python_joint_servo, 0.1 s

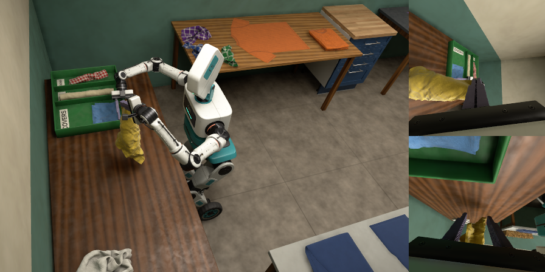R joints 77 61 -69 94 130 -67 -58, 496 -156 155, 8 81 -58, -100 10 0, 59. L joints 109 37 -59 74 121 -75 -109, 531 63 481, 30 -85 -43, 15 -41 90, 2. Torso joints 261. Base. Camera 690 1252 1606, -32 -59 -74, -93 34 12
right.servo_j([1.348, 1.070, -1.212, 1.648, 2.261, -1.170, -1.018])
right.gripper.move(0.059)
left.servo_j([1.910, 0.650, -1.029, 1.297, 2.113, -1.305, -1.903])
left.gripper.move(0.002)
torso.move(0.261)
base.move(0.000, 0.000, 0.000)

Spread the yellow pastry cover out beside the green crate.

left.servo_j([1.910, 0.651, -1.029, 1.297, 2.113, -1.305, -1.904])
left.gripper.move(0.001)
